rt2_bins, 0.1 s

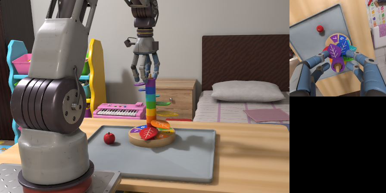R 838 -99 247, 0 2 -100, 94 -33 -1, 42, tips 18 -29 147, 18 29 146, -18 30 146, -18 -30 146. Base. Camera -424 -379 504, 94 21 -25, 21 -98 -3

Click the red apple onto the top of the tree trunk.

0 131 138 134 128 128 128 163 128 128 128 128 128 128 128 128 128 128 128 128 128 128 128
